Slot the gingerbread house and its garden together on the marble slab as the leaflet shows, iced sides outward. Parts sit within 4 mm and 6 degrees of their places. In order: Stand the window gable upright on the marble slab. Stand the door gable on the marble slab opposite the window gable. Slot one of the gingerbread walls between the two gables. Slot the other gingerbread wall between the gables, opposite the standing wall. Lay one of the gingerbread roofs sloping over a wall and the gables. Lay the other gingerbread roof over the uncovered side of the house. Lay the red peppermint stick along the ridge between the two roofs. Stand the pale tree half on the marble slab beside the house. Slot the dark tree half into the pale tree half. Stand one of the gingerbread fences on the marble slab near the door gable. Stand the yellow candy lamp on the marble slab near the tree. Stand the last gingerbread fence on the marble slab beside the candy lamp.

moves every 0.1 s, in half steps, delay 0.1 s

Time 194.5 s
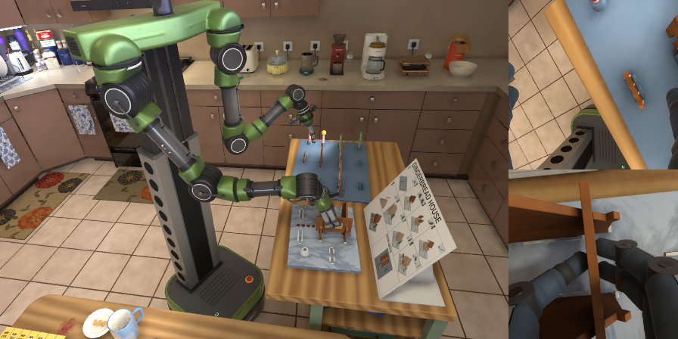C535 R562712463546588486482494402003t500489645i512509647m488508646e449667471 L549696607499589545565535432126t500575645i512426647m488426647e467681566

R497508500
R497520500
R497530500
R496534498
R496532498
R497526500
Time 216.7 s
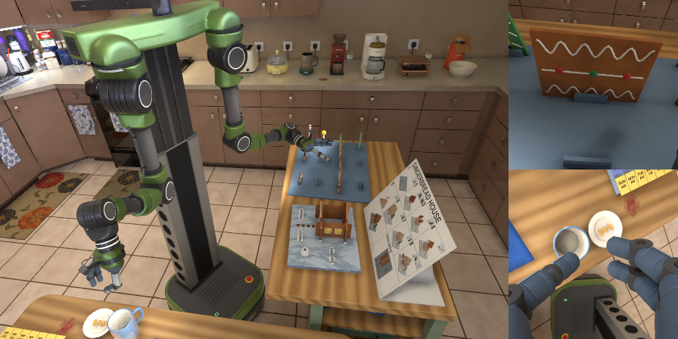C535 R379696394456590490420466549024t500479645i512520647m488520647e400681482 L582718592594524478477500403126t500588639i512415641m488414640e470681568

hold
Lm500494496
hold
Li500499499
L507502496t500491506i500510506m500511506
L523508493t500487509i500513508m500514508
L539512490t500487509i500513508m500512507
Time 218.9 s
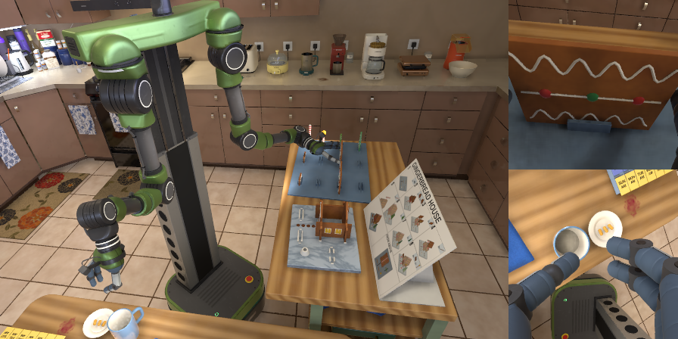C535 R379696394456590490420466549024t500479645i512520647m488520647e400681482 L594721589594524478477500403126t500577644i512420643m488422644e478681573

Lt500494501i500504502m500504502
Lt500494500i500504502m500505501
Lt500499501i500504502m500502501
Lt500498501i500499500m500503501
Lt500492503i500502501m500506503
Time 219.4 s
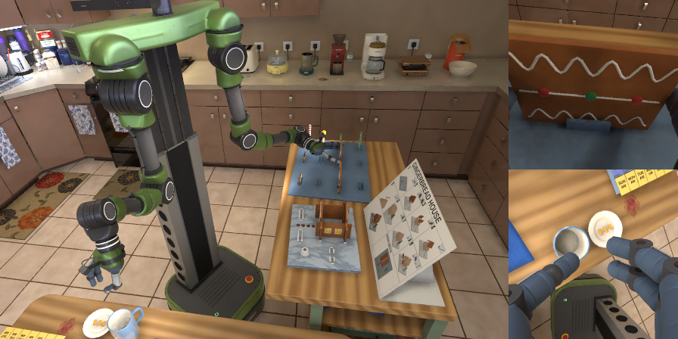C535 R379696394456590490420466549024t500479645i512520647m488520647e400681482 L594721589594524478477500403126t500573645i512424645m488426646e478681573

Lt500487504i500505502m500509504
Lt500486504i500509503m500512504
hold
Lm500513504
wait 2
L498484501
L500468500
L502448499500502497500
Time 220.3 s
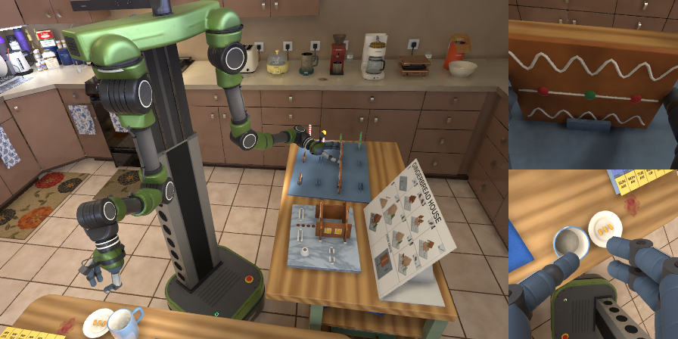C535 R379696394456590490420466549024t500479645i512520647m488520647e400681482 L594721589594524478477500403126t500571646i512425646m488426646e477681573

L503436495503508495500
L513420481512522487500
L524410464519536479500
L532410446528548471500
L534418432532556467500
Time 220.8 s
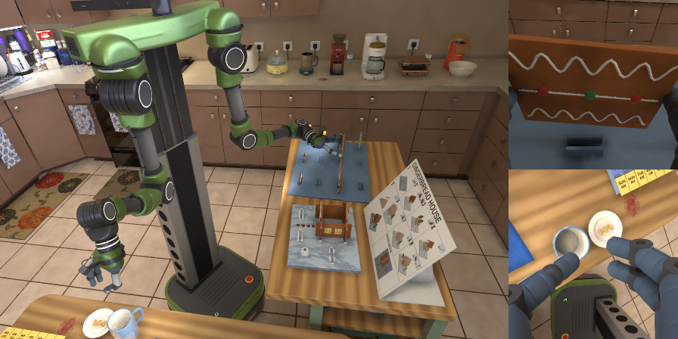C535 R379696394456590490420466549024t500479645i512520647m488520647e400681482 L596709587593521471469506405126t500571646i512425646m488426646e478681573

L533430422538560465500
L530442416538562465500
L527454408540562463500
L524464405540562463500
L519474402538562462500
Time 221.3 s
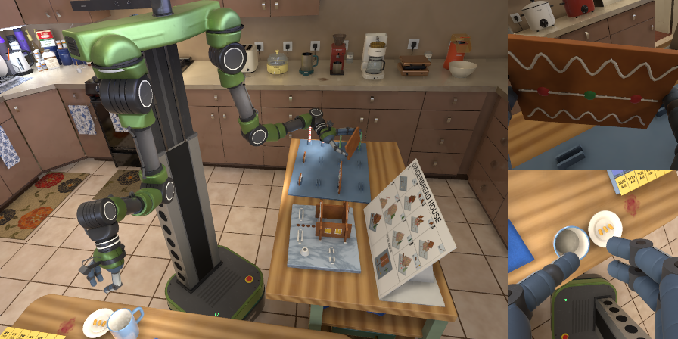C535 R379696394456589490420466549024t500479645i512520647m488520647e400681482 L602696571580512441441536427126t500571646i512425646m488426646e491678578

L516482402538562462500
L512488400538562462500
L510492401538560462500
L506498403538560462500
L503502405537560460500
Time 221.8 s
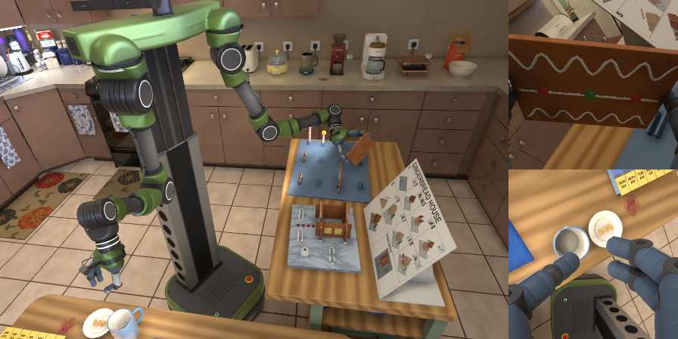C535 R379696394456589490420466549024t500479645i512520647m488520647e400681482 L605693552554513417433566467126t500571646i512425646m488426646e505674578

L499504406536560462500
L496506409537562463500
L491506410537562463500
L488506413537562463500
L485506415537564463500
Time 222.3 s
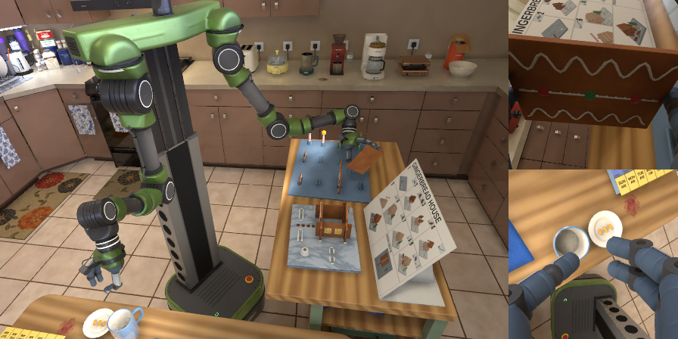C535 R379696394456589490420466549024t500479645i512520647m488520647e400681482 L605694534522525406448585511126t500571646i512425646m488426646e516669573

L484504417537564466500
L483502419538564467500
L479502420538564467500
L478498422536564469500
L473496423538566470500
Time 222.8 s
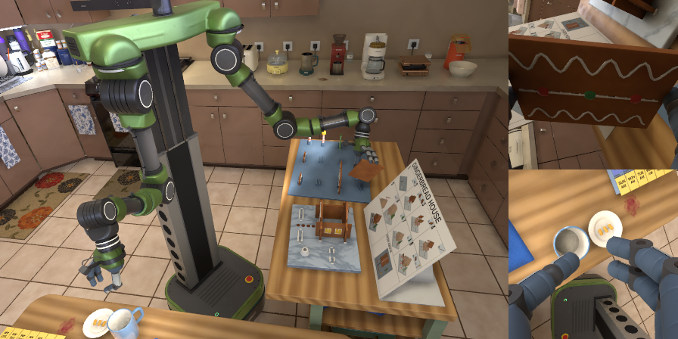C535 R379696394456589490420466549024t500479645i512520647m488520647e400681482 L601696518490546412481586547126t500571646i512425646m488426646e524664564

L472492424538566470500t500489503i500509503
L467488425539566472500
L466484427537566473500
L463482426539566475500
L460480426539566475500
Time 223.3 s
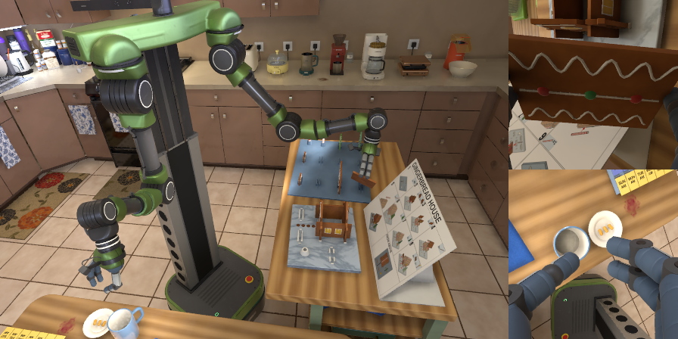C535 R379696394456589490420466549024t500479645i512520647m488520647e400681483 L596696504468570436522571567126t500571646i512425646m488426646e528659550

L456478427539566475500
L453476427539566475500
L452476428537566476500
L449476428539568477500
L446476431539568477500
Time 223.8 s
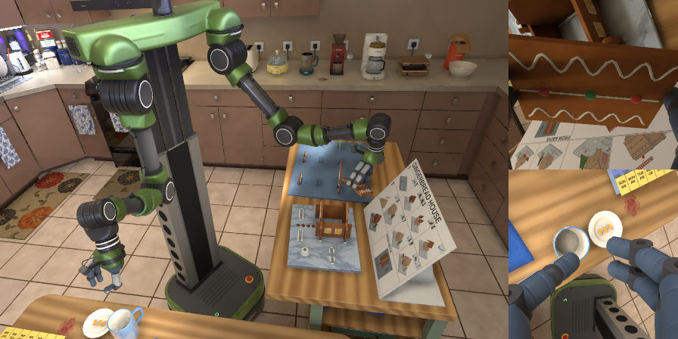C535 R379696394456589490420466549024t500479645i512520647m488520647e400681483 L588692490461588473562547563126t500571646i512425646m488426646e525656535

L443480433539568477500
L440484436539566477500
L437490439539566477500
L432498440540566479500
L430508444540568479500
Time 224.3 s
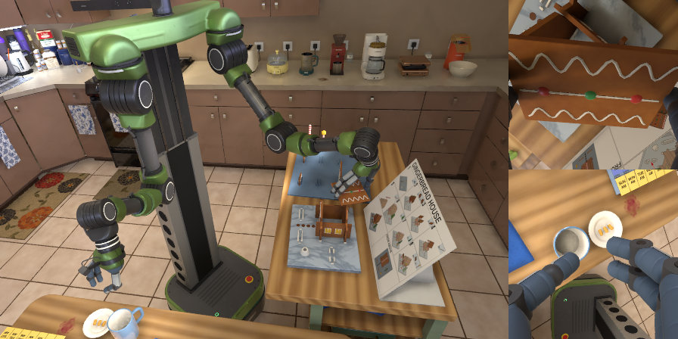C535 R379696394456590491420466549024t500479645i512520647m488520647e400681483 L577689478472595513590522538126t500571646i512425646m488426646e516655522

L429516448540568479500
L431526454538566480500
L436532460536560480500
L451540471527546485500
L467542483516530491500
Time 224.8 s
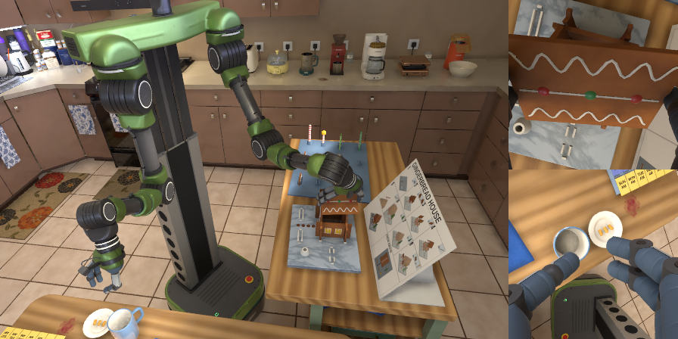C535 R378697393456590491420466549024t500479645i512520647m488520647e400681483 L565692469498589545600504498126t500571646i512425646m488426646e502659515

L485534495
hold
hold
L500502503500500500500
L497498503
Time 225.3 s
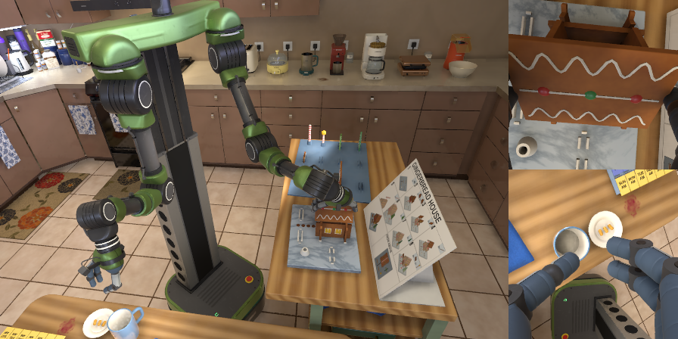C535 R379697393456590491420466549024t500479645i512520647m488520647e400681483 L561698466507586551599500485126t500571646i512425646m488426646e498661516

hold
L500498503
L503500503
L504502502
L504506502
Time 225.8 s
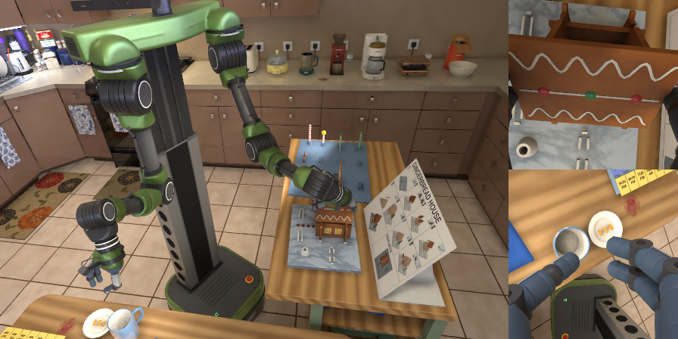C535 R378697393457590491419466549024t500479645i512520647m488520647e400681483 L561698466507586551599500485126t500571646i512425646m488426646e498661516

L504508502
L501512502
L500514503
L500516503
L500516503
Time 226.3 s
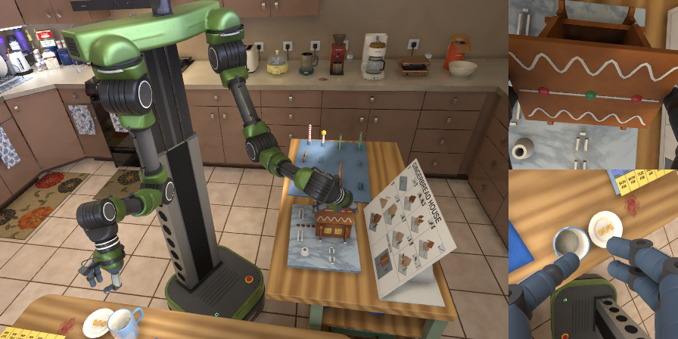C535 R378697393457590491419466549024t500479645i512520647m488520647e400681483 L562700466507586551599500485126t500571646i512425646m488426646e498661515

L500516503
L500514503
hold
hold
hold
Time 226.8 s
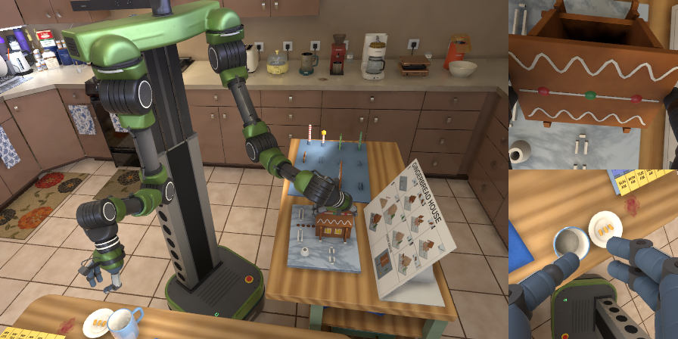C535 R378697393457590491419466549024t500479645i512520647m488520647e400681483 L562703466507586551599500485126t500571646i512425646m488426646e498661515

hold
Lt500491503i500507503m500508503
Lt500497501i500502501m500503501
Lt500501500i500499500m500499500
Lt500502500i500498499m500498499
Lt500503500i500497498m500497498
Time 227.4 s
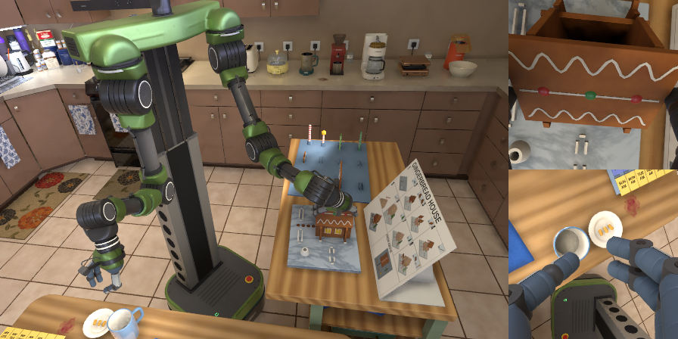C535 R378697393457590491419466549024t500479645i512520647m488520647e400681483 L562704466507586551599500485126t500573645i512424646m488425646e498661516

Lt500504499i500496498m500496498
Lt500509495i500493496m500493495
Li500495497m500495497
Li500497498
hold
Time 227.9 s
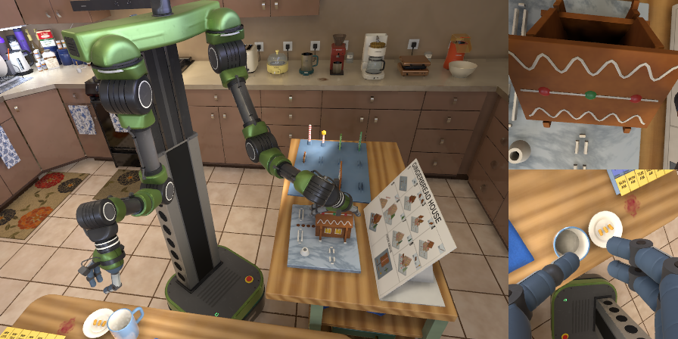C535 R378697393457590491419466549024t500479645i512520647m488520647e400681483 L562704466507586551599500485126t500582641i512418642m488419642e498661516

L498496501
L498482494
L495466485
L496450477496496498500
L496440480492490497500
L502442506478472493500
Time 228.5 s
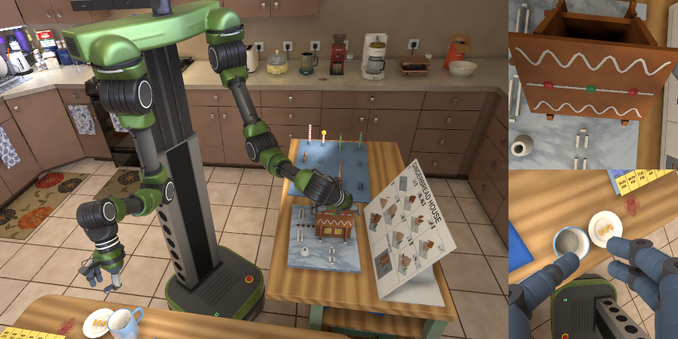C535 R378697393457590491420466549024t500479645i512520647m488520647e400681483 L562700464507586551599500485126t500583640i512417642m488418642e498659514

L507448536464454489500
L515456566449436486500
L518462585440426483500
L518468595436422481500
L515474600438420480500
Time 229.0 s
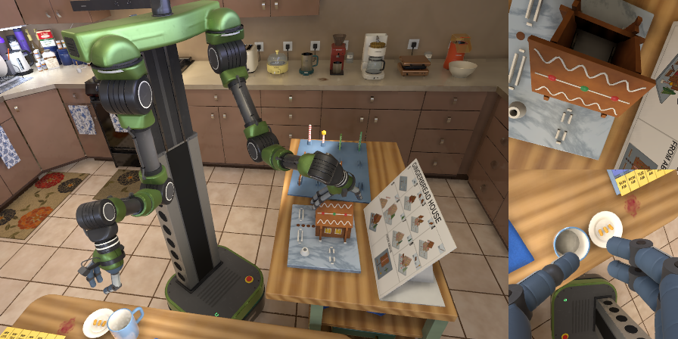C535 R378697393457590491419466549024t500479645i512520647m488520647e400681483 L563691469502595530599493515126t500583640i512417641m488418642e500663520

L515482603438418480500
L513488605439418478500
L512494606439416478500
L509498608441416477500
L506504611441414477500
